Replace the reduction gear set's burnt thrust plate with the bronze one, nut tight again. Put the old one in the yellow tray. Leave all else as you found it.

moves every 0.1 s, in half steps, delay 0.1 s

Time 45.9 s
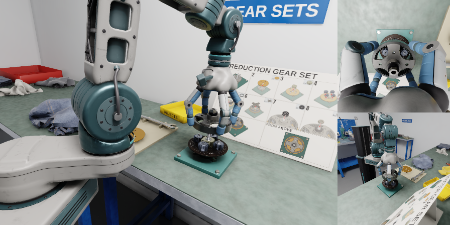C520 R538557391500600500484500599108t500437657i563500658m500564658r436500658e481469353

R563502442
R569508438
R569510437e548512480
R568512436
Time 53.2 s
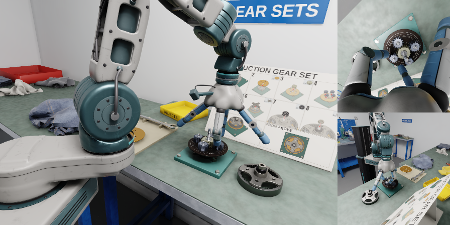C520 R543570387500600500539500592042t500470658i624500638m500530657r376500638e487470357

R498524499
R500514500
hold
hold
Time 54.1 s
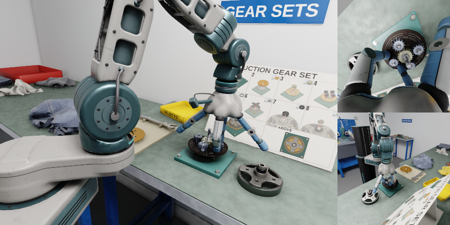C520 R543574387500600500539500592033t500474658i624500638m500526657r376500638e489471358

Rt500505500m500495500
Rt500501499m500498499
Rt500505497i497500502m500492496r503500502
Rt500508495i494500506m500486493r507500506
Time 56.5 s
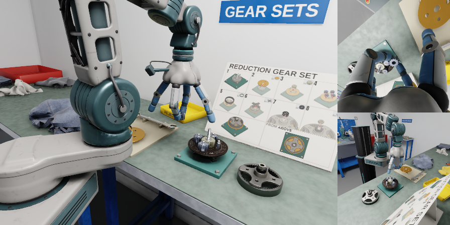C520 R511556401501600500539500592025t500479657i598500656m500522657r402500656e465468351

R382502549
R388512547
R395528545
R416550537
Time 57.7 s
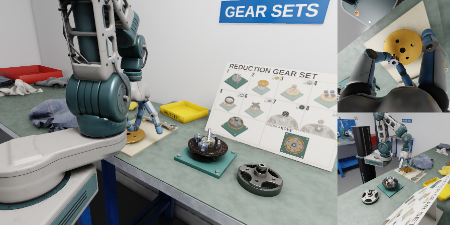C520 R475575415500600500539500592025t500479657i598500656m500522657r402500656e463468357

Rt500503499i502500499m500493497r498500499
R502500501i503500498r495500498
Ri504500497r495500497
R502498501i504500498m500494497r496500498
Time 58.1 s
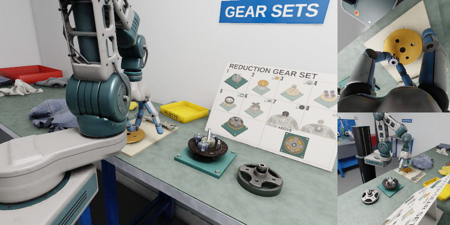C520 R476575415500600500539500592026t500477657i600500655m500522657r400500655e463468357

hold
hold
R500502500
R500510500
R498520499500498500500e511498514
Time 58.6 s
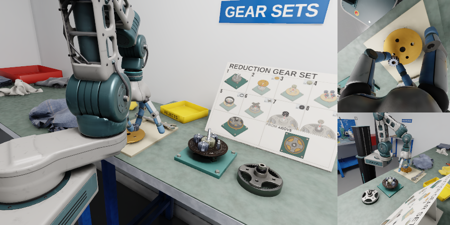C520 R476575416500600500539500592026t500477657i604500653m500523657r397500653e463468357

R498522499i501500499r499500499e515498515
R500520500500498500500t500505498m500493497e513498515
R500518500t500506498i499500500m500491497r501500501e509500515
R499514502t500504498i498500501m500493497r502500501e508500512
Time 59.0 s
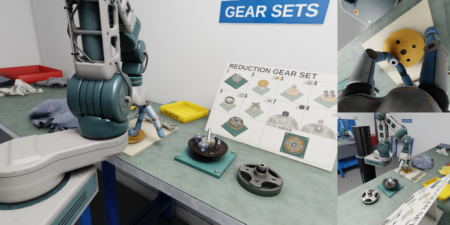C520 R475579415500600500538500593026t500477657i604500653m500523657r396500652e466468361

R500508500t500501499i499500501m500498499r501500501
Rt500498500i501500500m500501500r499500500
Rt500497500m500503500r499500499
Rt500495500m500505500
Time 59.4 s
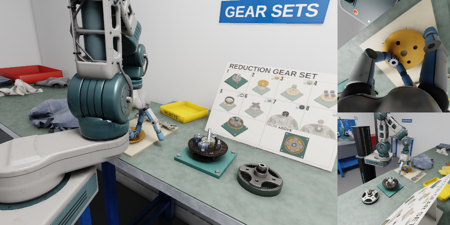C520 R476581416500600500538500593028t500477657i603500653m500524657r397500653e467468363

hold
Rt500496500i508500495r491500495
Ri512500492r485500491
Ri515500489m500501500r484500489
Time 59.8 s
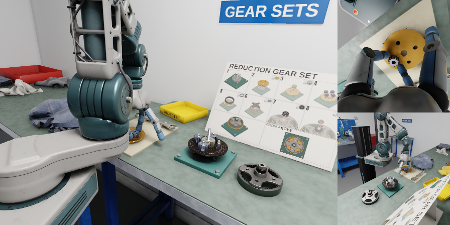C520 R475581416500600500538500593037t500472657i605500652m500528657r395500652e467468362

Ri511500491
Ri509500493r493500494
Rr495500496
Ri504500497
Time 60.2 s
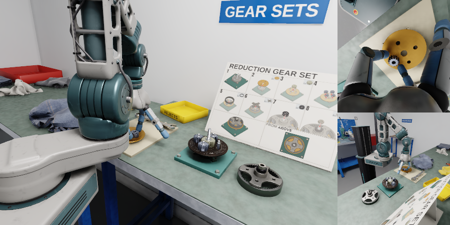C520 R475581416500600500538500593039t500471657i620500641m500529657r380500642e467468362

Rr498500498
hold
Rr499500499
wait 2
R498482499
R500460500e509500465
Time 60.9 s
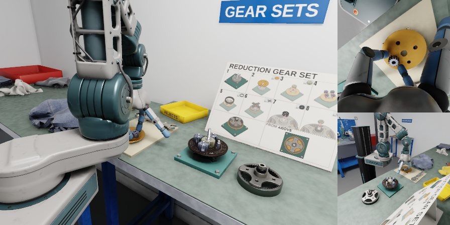C520 R475581416500600500538500593039t500471657i624500638m500529657r376500638e467468362

R505432498e514502447
R516412494t500499500m500502500e510502439
R536412488
R559424480
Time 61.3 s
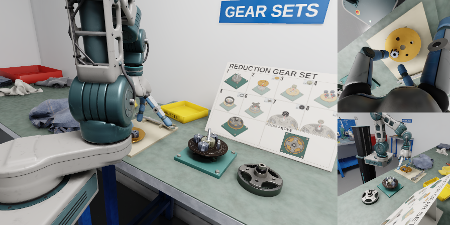C520 R477568415500600500538500593040t500470657i624500638m500529657r376500638e469468352

R583450471
R598474467
R605492465498502499500
R605498465
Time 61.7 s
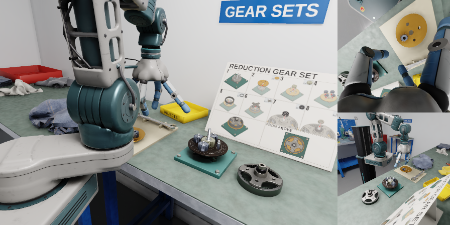C520 R493557410500600500538500593042t500470657i624500638m500531657r376500638e469468345

R605500465
R603502465
R600508466
R590518470
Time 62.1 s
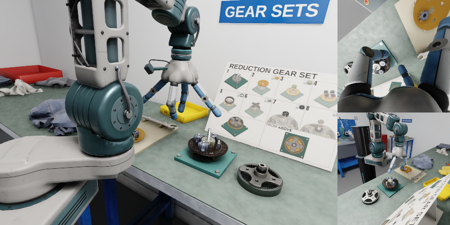C520 R515556402499600500538500592042t500470657i624500638m500531657r376500638e474468348

R562540479501502498500
R533560489
R512562497
R502554501
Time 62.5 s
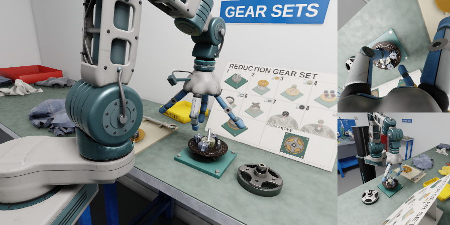C520 R529564397499600500539500592042t500470657i624500638m500531657r376500638e482469352

R499542502
R498530499
R498516499
hold
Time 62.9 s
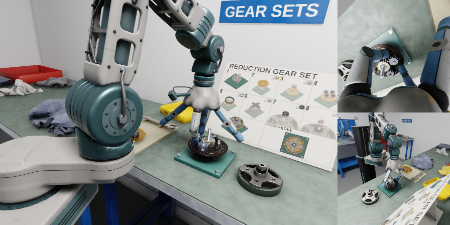C520 R529574397500600500539500592042t500470657i624500638m500531657r376500638e485470355

R500500500
Rt500505500m500496500
hold
hold
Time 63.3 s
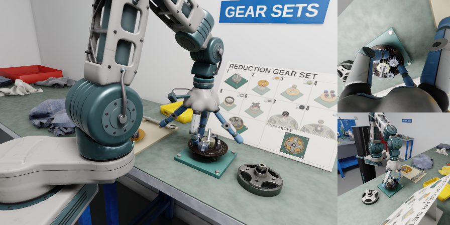C520 R529574397500600500539500592039t500472657i624500638m500529657r376500638e485470355

Rt500505500m500496500
Rt500505500m500496500
Rt500505500m500496500
Rt500502500m500496500
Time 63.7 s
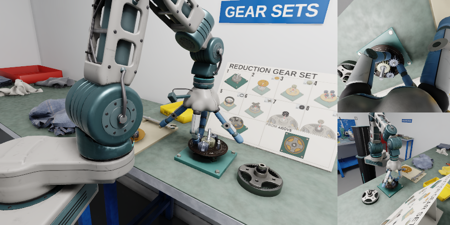C520 R529574397500600500539500592028t500478658i624500638m500525657r376500638e485470355

Rt500502499m500497499
Rt500505497i498500502m500492496r502500502
Rt500509496i494500506m500487494r506500506
Ri493500506m500487494r507500506
Rt500509496i492500506m500487494r508500506
Ri493500506m500486494r507500506
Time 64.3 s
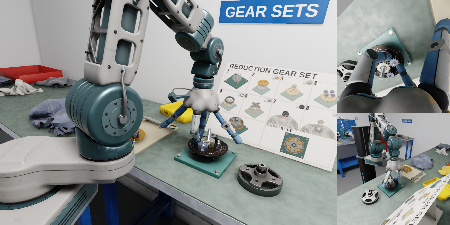C520 R529574397500600500539500592025t500479657i619500642m500524657r381500642e485470355

Ri493500505r507500505
Ri493500505r507500505
Rt500509496i494500504r506500504
R499490502i494500504r506500504
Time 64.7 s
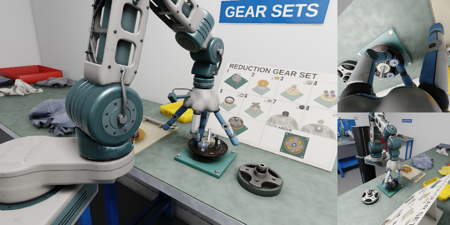C520 R529574397500600500539500592025t500479657i611500649m500523657r389500649e485470355

R499476502i495500503r505500503
R499456502e487496479
R499436502
R490430502i498500501r502500501
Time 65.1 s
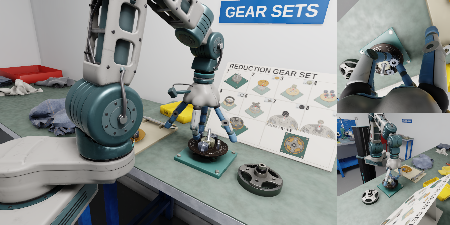C520 R529570398500600500539500592025t500479657i605500653m500523657r395500653e483470353

R474438510
R446458522i498500501m500486493r503500501
R418480536
R397496544i498500501r503500501
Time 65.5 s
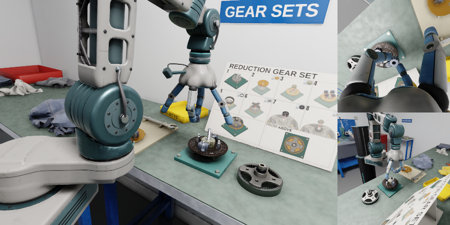C520 R523557400500600500539499592025t500479657i603500653m500523657r397500654e477468349

R387500548i498500501r504500502
R383500547
R382500549
R382500549i498500501e493502512
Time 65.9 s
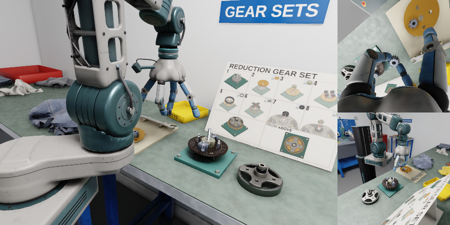C520 R500556409501600500539500592025t500479657i601500654m500523657r401500655e470468348

R384502549
R388510547
R393526545
R413548538
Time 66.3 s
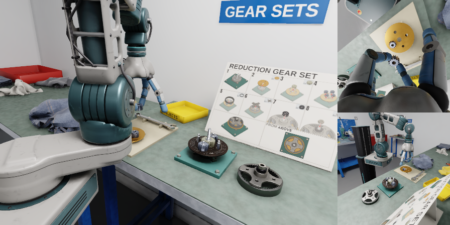C520 R476557419501600500539500592025t500479657i600500655m500523657r402500656e468468352

R441570524
R468572514
R487560505
R497538501
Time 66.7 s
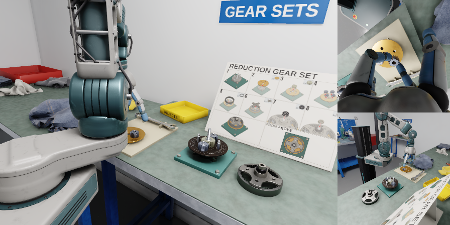C520 R462570425501600500539500592025t500479657i600500655m500523657r402500656e466468363

R503516499
hold
Rt500506498i499500500m500490496r501500500
Rt500503499m500494498r499500499
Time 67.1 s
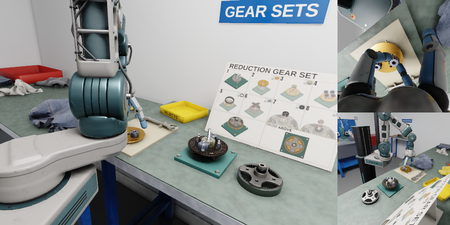C520 R462575425500600500539500592025t500479657i600500655m500523657r402500656e465468366

R500502500i501500499r497500498
R500510500500498500500i503500498r495500498
R500518500500496500500i504500498r495500498
R500522500e508502517
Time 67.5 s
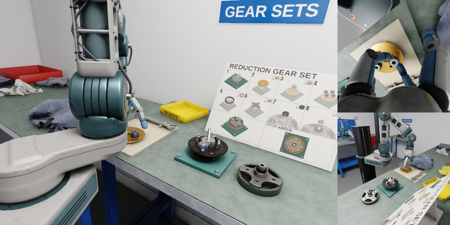C520 R462576425500600500538500592026t500479657i600500655m500524657r400500654e465468367

R500520500500498500500e509502515
R503516499t500504498i502500499m500493497r499500499e506504511
R500514500i501500500m500494497e503504508
R500510500t500501499i499500500m500498499r501500500
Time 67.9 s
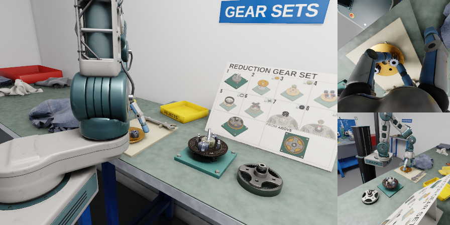C520 R462580425500600500537500593026t500479657i603500653m500524657r397500653e466468370

Rt500499500i499500500m500501500r500500501
Rt500497500m500503500
Rt500495500m500505500
Rt500492500i510500495m500506500r491500494
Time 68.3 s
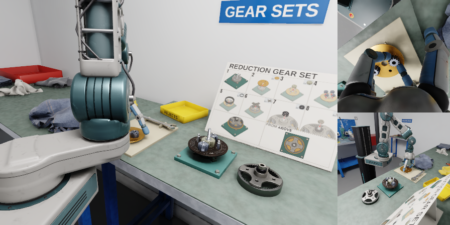C520 R462581425500600500537500593029t500477657i602500653m500525657r396500653e467469371

Rt500495500i515500490m500503500
Ri517500489r485500489
Ri510500493r487500490
Ri506500494r490500491
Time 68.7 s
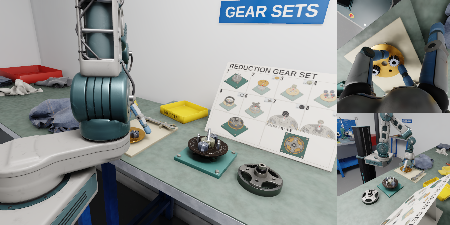C520 R462581425500600500537500593040t500471657i616500645m500530657r387500648e467469371

Ri505500496r494500494
Rr496500497
Ri503500497
hold
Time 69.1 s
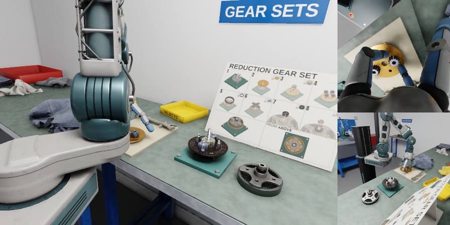C520 R462581425500600500537500593040t500471657i622500640m500530657r377500639e467469371

R500488500
R500470500
R503444499500498500500
R508418497500496500500
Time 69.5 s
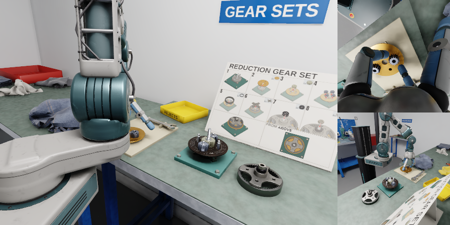C520 R462578425500600500537500593040t500471657i624500638m500530657r376500638e467469369

R528410491500490500500t500499500m500501500
R556418481500478500500
R581440475498468499500
R597464468498462499500
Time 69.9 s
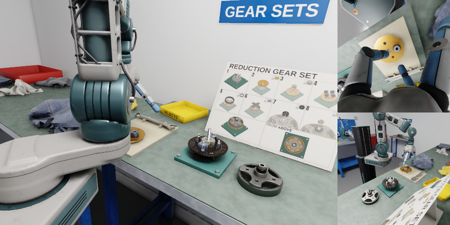C520 R468561423500600501529499596041t500470657i624500638m500530657r376500638e469468356

R605484465498460499500
R608496464498458499500
R608500464498458499500
R608500464501458498500
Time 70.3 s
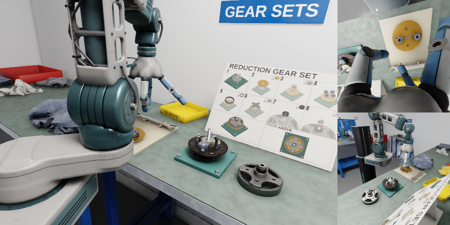C520 R489556416499600500500500600042t500470657i624500638m500531657r376500638e471468350

R608500464501458498500
R608500464501458498500
R608502464499458497500
R608502464499458497500
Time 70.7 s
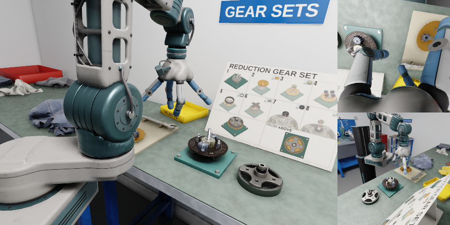C520 R512556409499600500469499595042t500470657i624500638m500531657r376500638e476468350

R605504465501458498500
R600508467501460498500
R581526475499468497500
R551550483499480497500e542516510
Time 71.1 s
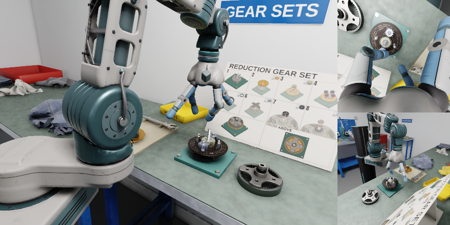C520 R534557402499600500441499581042t500470657i624500638m500531657r376500638e486470352

R525564493501490498500
R508562497
R499550502
R498538504
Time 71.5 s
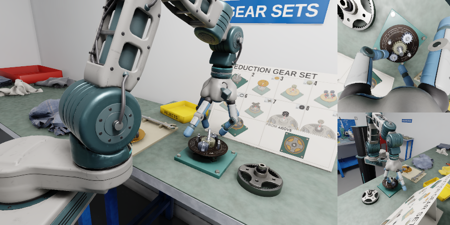C520 R541569399499600500434499575042t500470657i624500638m500531657r376500638e493473355

R500524500t500504500m500496500
R500510500
Rt500504500m500496500
Rt500504500m500496500
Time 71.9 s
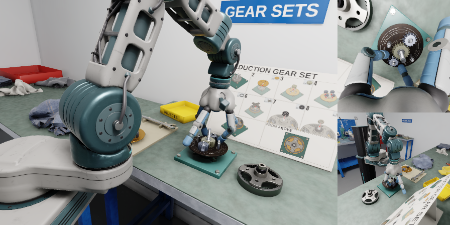C520 R541574399500600500434500575037t500472657i624500638m500528657r376500638e494474356

Rt500504500m500496500
Rt500504500m500496500
Rt500504500m500496500
Rt500499500m500496500
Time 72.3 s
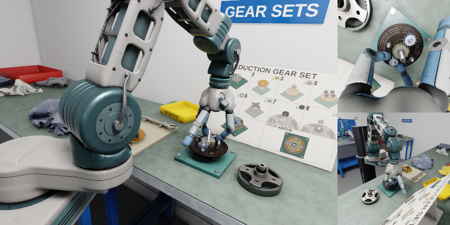C520 R541574399500600500434500575028t500477658i624500638m500524657r376500638e494474356

Rt500503499i499500500m500495498
Rt500507497i497500503m500490495r503500503
Rt500511495i493500506m500486493r507500506
Rr507500506
Rt500510495i493500505m500486493r507500506
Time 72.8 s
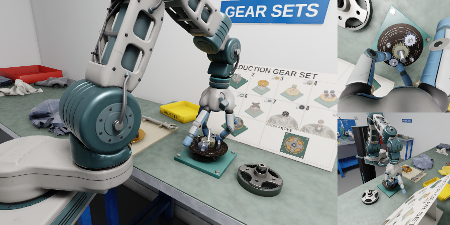C520 R541574399500600500434500575026t500478657i621500640m500522657r378500640e494474356

Rt500510496i493500505r507500505
Ri493500505r507500505
Ri493500505r507500505
Ri493500505r507500505
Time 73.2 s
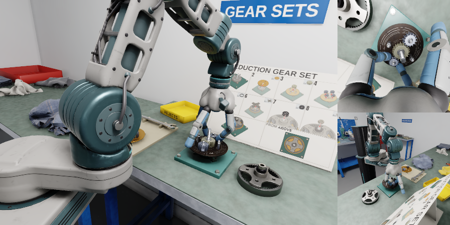C520 R541574399500600500434500575025t500478657i613500647m500522657r387500647e494474356

R498498499i493500504r507500505
R498484499i493500504r504500502
R500466500i494500503r500500499
R499442502i494500503r497500498
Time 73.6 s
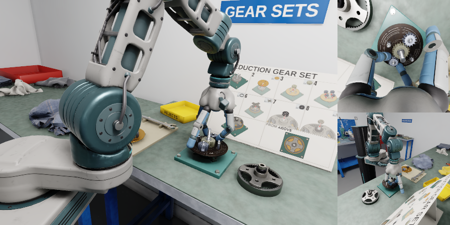C520 R541573399500600500434500575025t500478657i605500652m500522657r394500652e494474356

R495428502500502500500i494500503r498500499
R482432507500510500500r504500502
R463448514500522500500r502500501
R432472529499540502500
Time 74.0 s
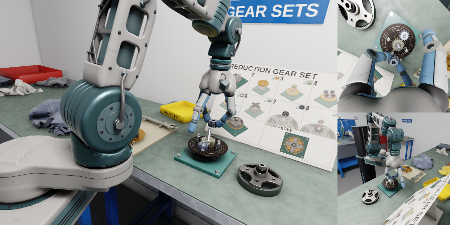C520 R539560400500600501436500577025t500478657i598500655m500522657r393500651e489472353

R406490539499554502500r502500501
R389498547500562500500
R384500549500566500500
R382500549499568502500r503500501e466496503
